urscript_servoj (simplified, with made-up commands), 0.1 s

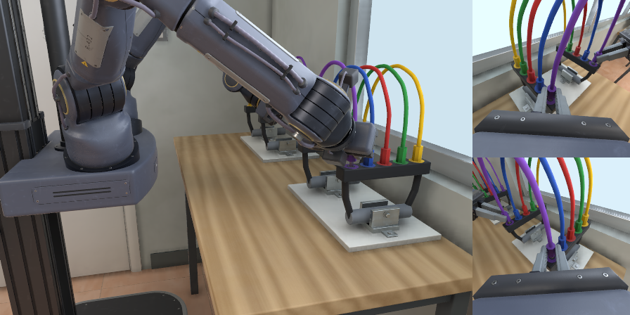R joints 62 38 31 89 37 47 -115, 539 -382 178, 61 62 -49, 71 -71 0, 15. L joints -39 54 -7 101 -9 -22 -6, 539 -173 176, 61 -61 -51, -71 -71 0, 15. Torso joints 502. Base. Camera 185 -989 376, 20 93 -30, 98 -22 -1
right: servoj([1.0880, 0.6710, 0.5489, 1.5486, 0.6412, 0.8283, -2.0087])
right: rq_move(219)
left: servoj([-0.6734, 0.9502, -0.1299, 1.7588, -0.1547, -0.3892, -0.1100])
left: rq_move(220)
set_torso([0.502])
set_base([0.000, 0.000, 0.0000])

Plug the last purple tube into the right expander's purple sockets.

right: servoj([1.0820, 0.7121, 0.5374, 1.5438, 0.6263, 0.7973, -2.0323])
right: rq_move(254)
left: servoj([-0.6532, 0.9929, -0.1206, 1.7426, -0.1625, -0.3896, -0.1058])
left: rq_move(255)
set_base([0.000, 0.000, 0.0003])
